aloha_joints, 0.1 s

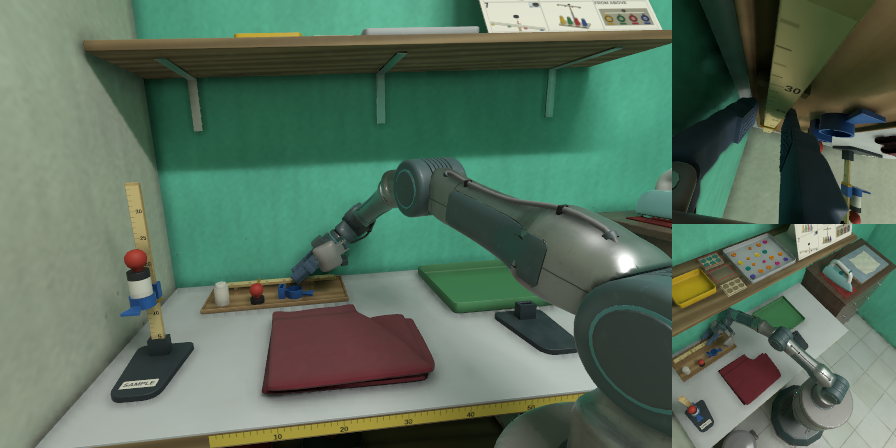R joints 2 71 45 56 66 -103, 830 153 833, 18 74 -64, -97 24 0, 33. Torso joints 96. Base. Camera -111 369 1196, 92 -34 -21, -35 -93 -4
[0.042, 1.231, 0.781, 0.971, 1.143, -1.806, 0.37, 0.096, 0.000, 0.000, 0.000]

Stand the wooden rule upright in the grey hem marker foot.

[0.041, 1.233, 0.782, 0.972, 1.140, -1.808, 0.37, 0.096, 0.000, 0.000, 0.000]
